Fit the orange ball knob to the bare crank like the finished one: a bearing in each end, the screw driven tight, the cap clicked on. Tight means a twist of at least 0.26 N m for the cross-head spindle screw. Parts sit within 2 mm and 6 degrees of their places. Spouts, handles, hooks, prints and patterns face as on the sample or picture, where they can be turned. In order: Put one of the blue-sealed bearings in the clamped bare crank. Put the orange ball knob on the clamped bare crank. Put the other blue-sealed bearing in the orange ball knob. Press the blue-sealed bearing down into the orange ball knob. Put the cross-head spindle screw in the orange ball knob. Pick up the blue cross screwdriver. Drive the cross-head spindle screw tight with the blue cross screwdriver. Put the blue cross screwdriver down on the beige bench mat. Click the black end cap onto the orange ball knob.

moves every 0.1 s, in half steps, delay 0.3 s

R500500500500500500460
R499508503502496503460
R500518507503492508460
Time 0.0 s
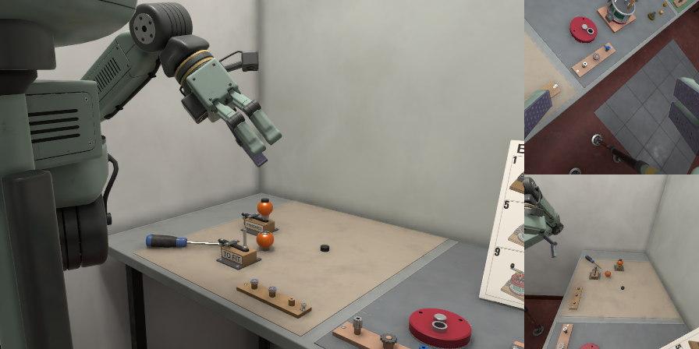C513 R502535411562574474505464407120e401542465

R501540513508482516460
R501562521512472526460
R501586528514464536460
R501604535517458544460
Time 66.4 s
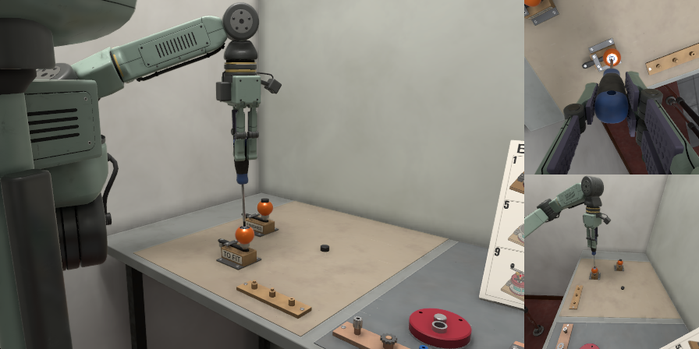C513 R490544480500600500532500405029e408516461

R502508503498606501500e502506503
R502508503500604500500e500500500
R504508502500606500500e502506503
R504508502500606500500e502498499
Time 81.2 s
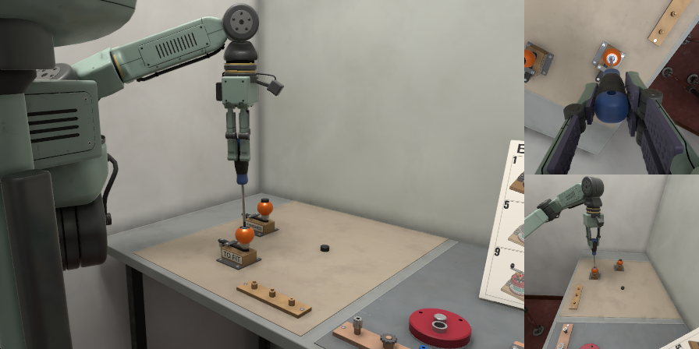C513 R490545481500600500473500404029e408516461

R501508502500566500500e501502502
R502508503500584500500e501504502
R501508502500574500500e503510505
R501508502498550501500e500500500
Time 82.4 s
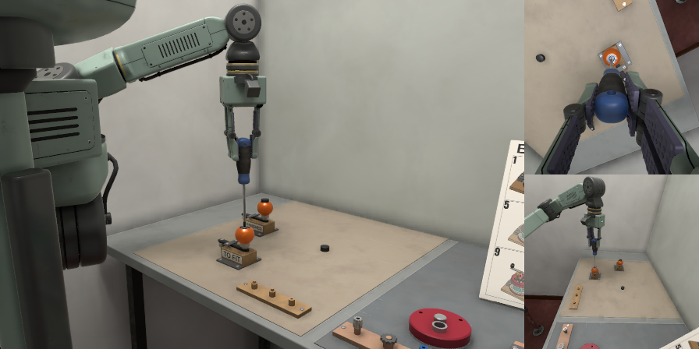C513 R491545482500600500403500475029e409516461

hold
hold
R500504500500498500500
R498498501500494500500
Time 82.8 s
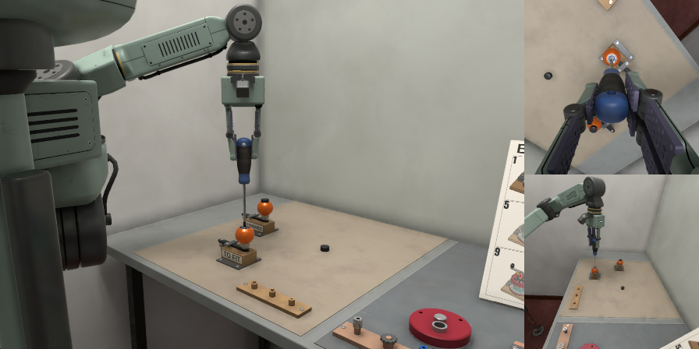C513 R491545482500600500400500498029e409515461

R498492501500492500500
R498488501500488500500
R500492500500466500500
R497496499500438500500
R497498499500414500500
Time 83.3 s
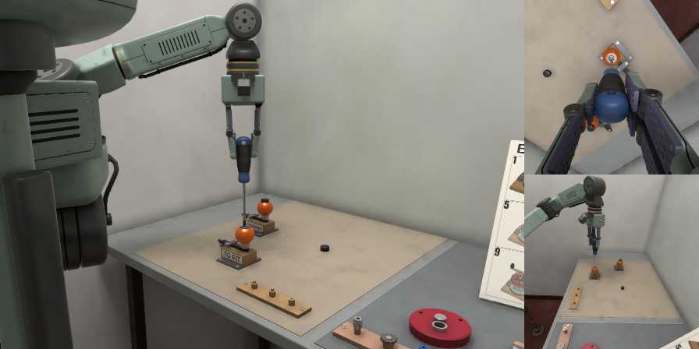C513 R491544482500600500400500493029e409514460

R496498498500398500500
R496500498500390500500e494482487
R498500497500388500500e494502499
R498500497500388500500e496498498
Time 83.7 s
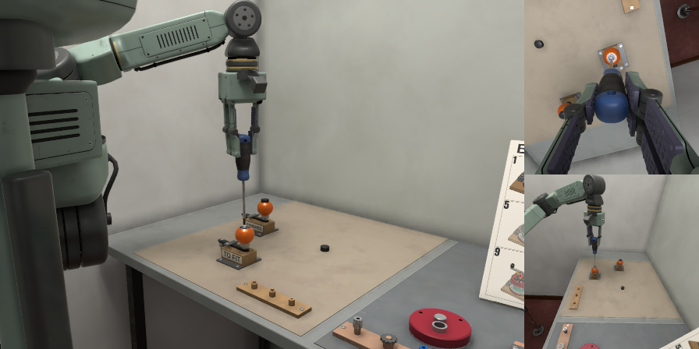C513 R490543482499600500422500438029e408507456

R500500496500388500500e497500499
R500500496500390500500e498498497
R501500497500390500500e499500498
R501500497500388500500e500500500
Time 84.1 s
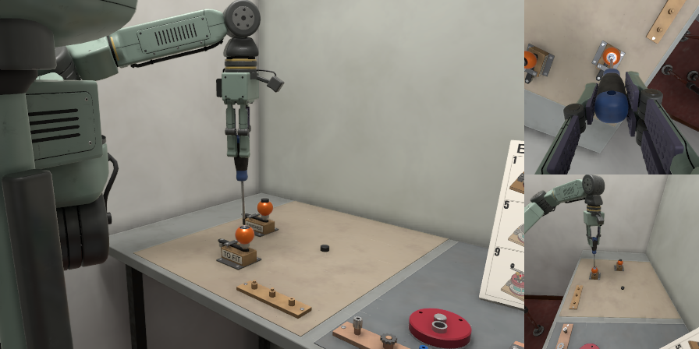C513 R490543481500600500483500401029e407507456

R502500496500388500500e499496498
R502500496500388500500e501500502
R503500498500388500500e503506505
R503500498500386500500e503500501
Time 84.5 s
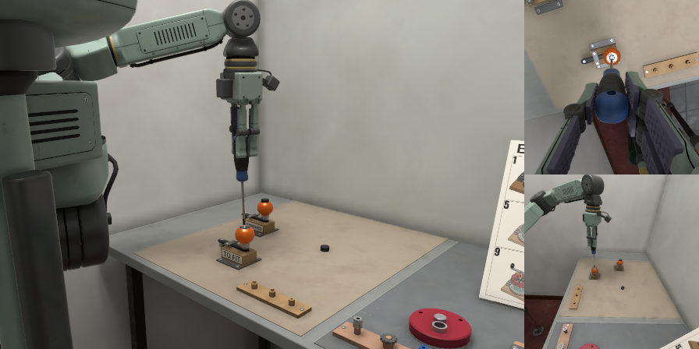C513 R490543480500600500560500420029e407507455

R504500500500386500500e504502502
R504498500500388500500e504498500
R506500501500388500500e506498501
R504500502500388500500e504500502
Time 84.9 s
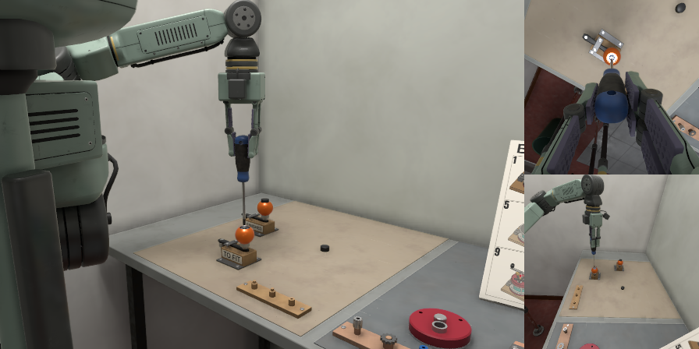C513 R491543480500600500600500491029e407507455

R503500501500388500500e503496501
R502500503500388500500e504502502
R502500503500390500500e502492496
R502502503500404500500
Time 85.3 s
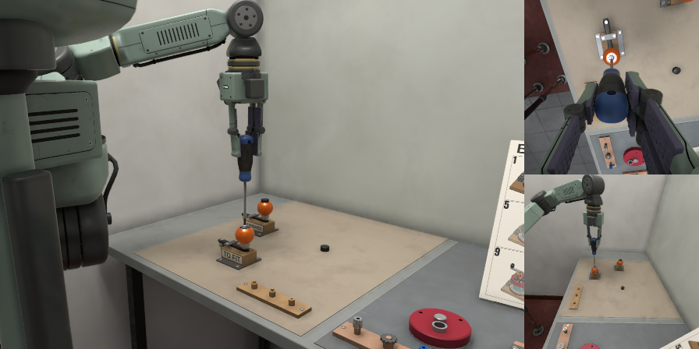C513 R492543480500600500574500567029e408507456

R501502502500422500500
R500506500500454500500
R498510501
R500508500
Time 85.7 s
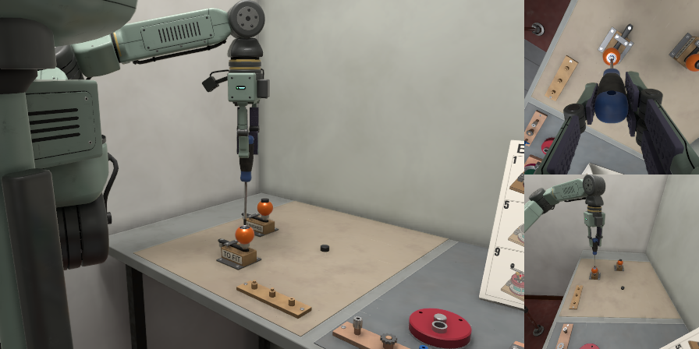C513 R492543481500600500503500600029e408503453

R500504500
hold
hold
R500504500499528498500
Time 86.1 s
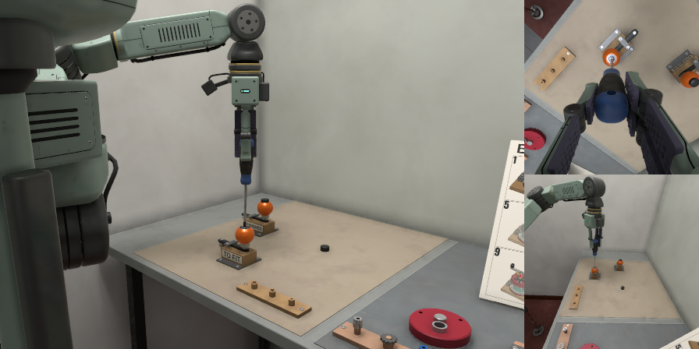C513 R492545481500600500496500600029e408502453

R501508497499558498500e499532520
R500508496500582500500e500542526
R498508497498596501500
R498508497497604499500
R496508498497604499500
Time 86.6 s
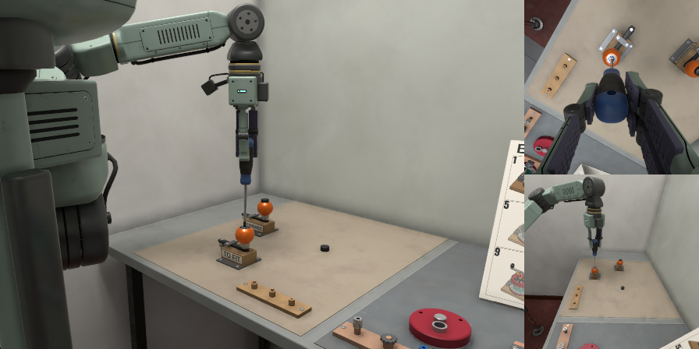C513 R492545480500600500516500599029e408505455

R500500500500500500500
hold
hold
hold
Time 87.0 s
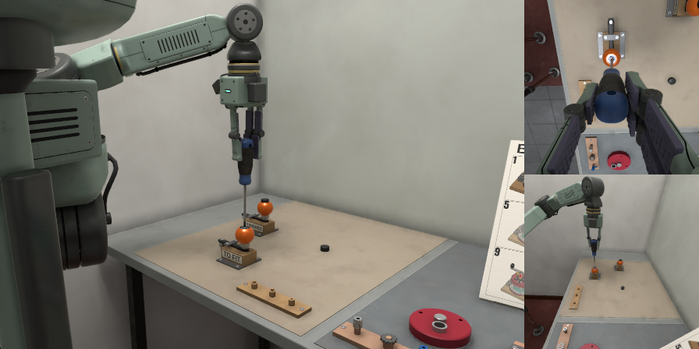C513 R492545480500600501577499564029e408513459

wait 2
R500506500
R500510500497502499500
R500510500497508499500
R500510500497514499500
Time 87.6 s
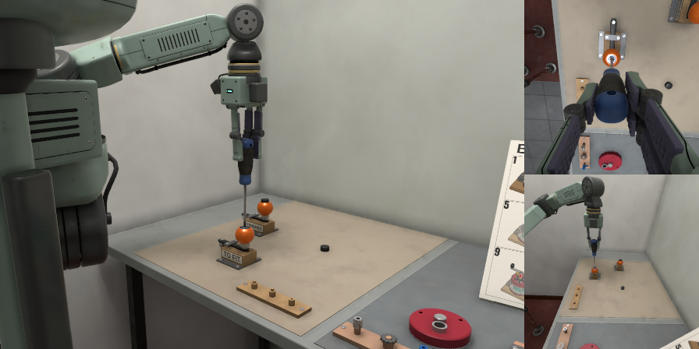C513 R492545480500600501565500576029e408511458

R502510499498516501500
R502510499498514501500
R500510500
hold
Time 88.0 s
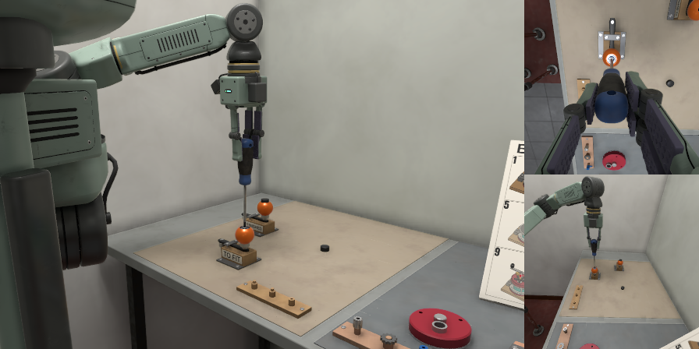C513 R492545480500600501568499573029e408511458

hold
hold
R500510500497502499500
R500510500497506499500
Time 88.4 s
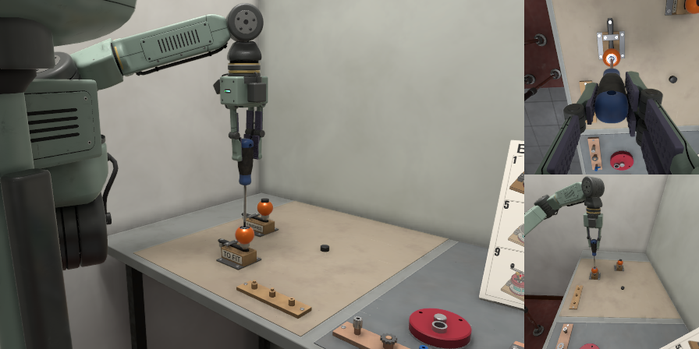C513 R492545480500600501572500569029e408512459

R500510500497510499500
R502510499498514501500
R502510499498516501500
R500510500497514499500
R500510500497510499500
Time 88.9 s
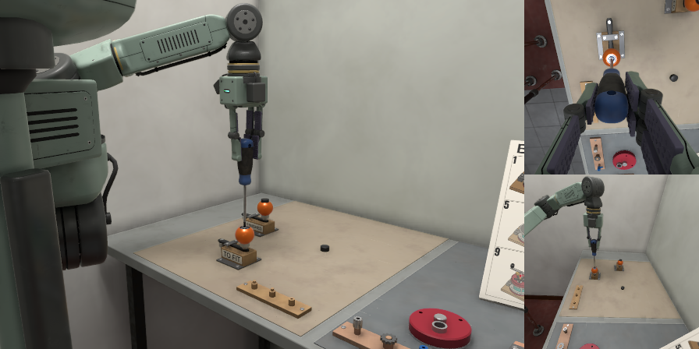C513 R492545480500600501575500566029e408512459

hold
hold
R499510498497508499500
R499510498497512499500
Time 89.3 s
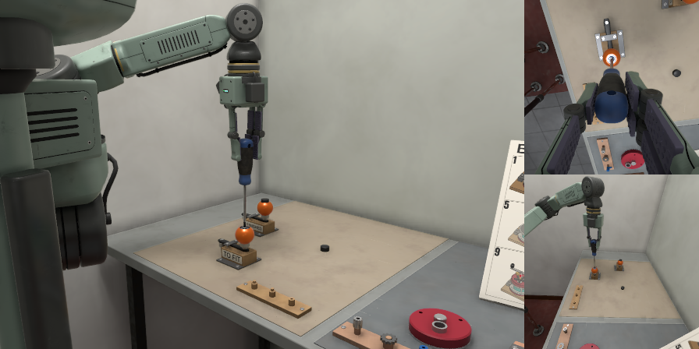C513 R492545480500600500579500561029e409513459

R500510500498514501500e501518509
R502510499498514501500e504516509
R501500502500496500500e498494497
hold
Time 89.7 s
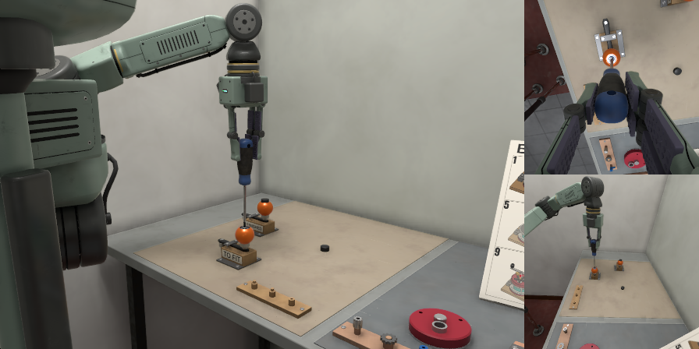C513 R491545480500600501581499558029e408513459

hold
hold
hold
R500502500
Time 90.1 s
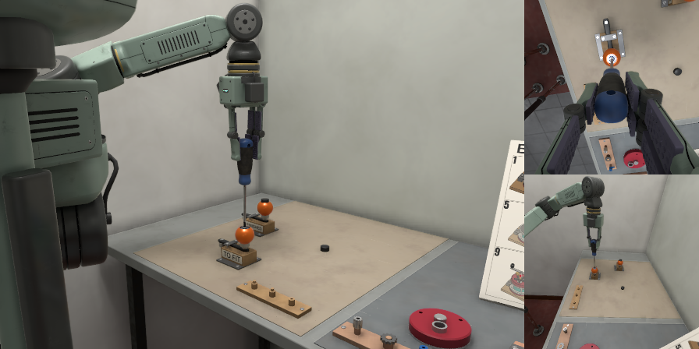C513 R491545480500600500581500559029e408513459

R502502499
R502496499
R500488500499502498500
R495478503500508496500
R488474508501518494500
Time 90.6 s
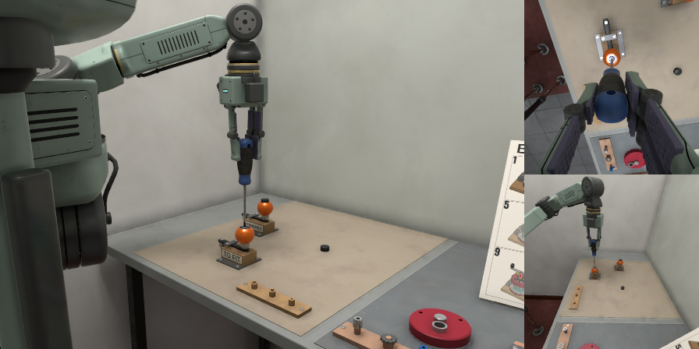C513 R492545480500600501581500559029e409513459

R478480514502532492500
R466490522503548486500
R455508529505564482500e440536489
R449524535509576480500e426530474
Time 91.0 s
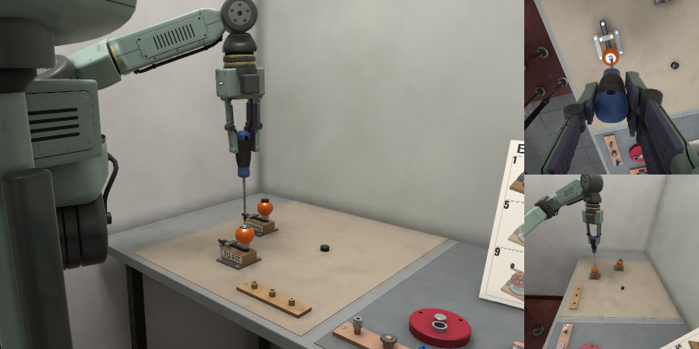C513 R489540481504600501588496547029e406514459

R446534538514584477500e422540472
R446536538517584475500e426554474
R443538541522584476500e435576480
R445540540525582476500e452590488
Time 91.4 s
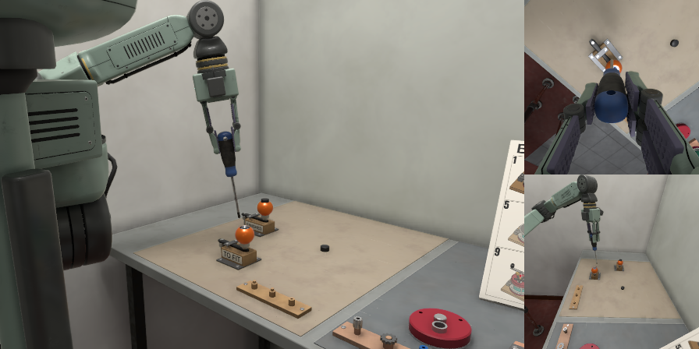C513 R479544488520598500598481496029e392522455

R446546542530584476500e459602488
R450546540534580478500e467600486
R458548534536578482500
R466550529538578485500
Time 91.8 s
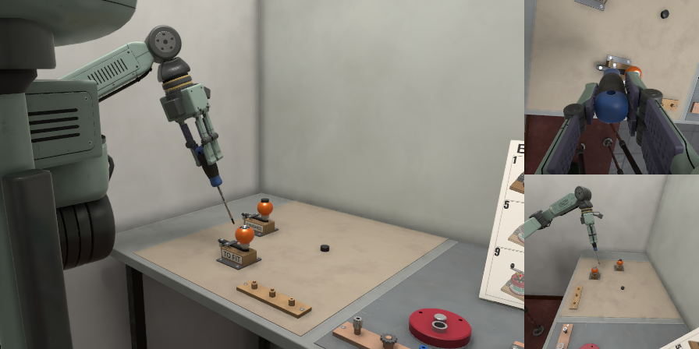C513 R467553497538593500571471436029e380541452

R476550522536570489500
R485548514533558493500
R493540507527544497500
R497532502519530500500
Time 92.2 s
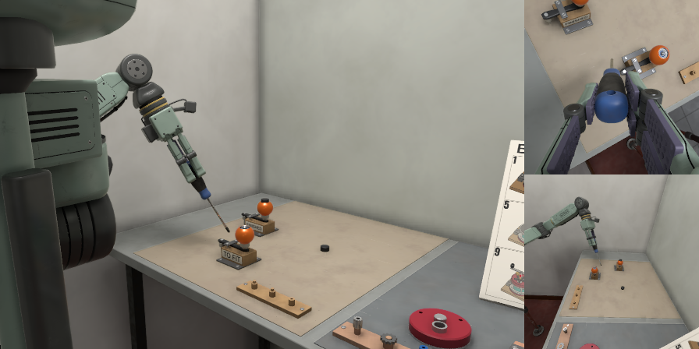C513 R460562503548588499529484406029e377555450

R500520500510516501500
R500512500503506501500
R491514501
R477520501499500503500
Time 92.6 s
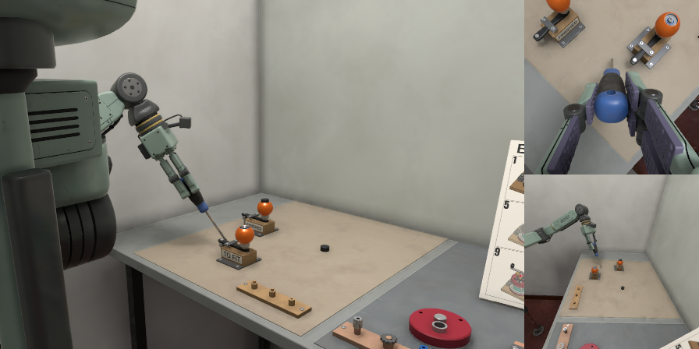C513 R458570504550586500500500400029e376565448

R460540500499500506500
R448556500499500510500e472510468
R448570500499500510500e466504462
R452576500499500510500e473512465
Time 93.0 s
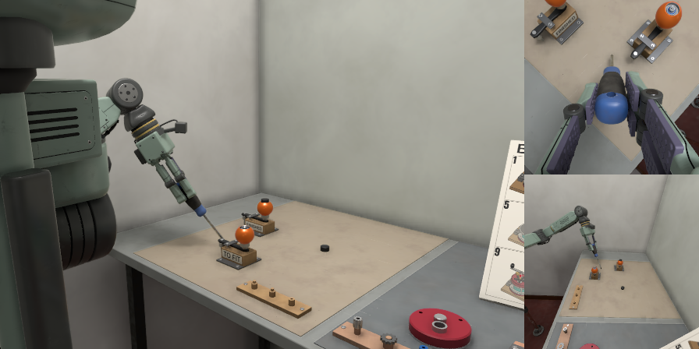C513 R454574505550586500499501400030e374568445

R460576500498500508500
R471570500498500508500
R482556502501500509500
R489542502501500509500
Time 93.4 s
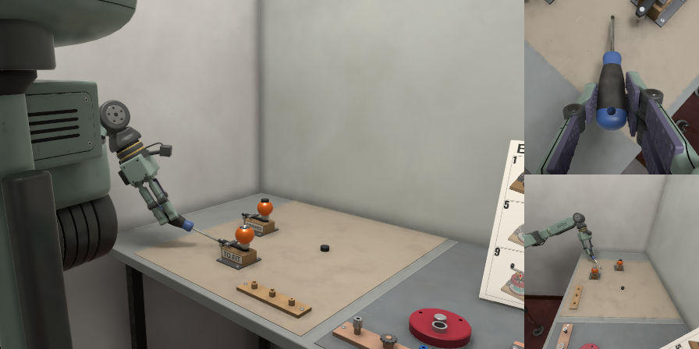C513 R445587505547588500498501400030e369570438

R493528500
R496518500
hold
hold
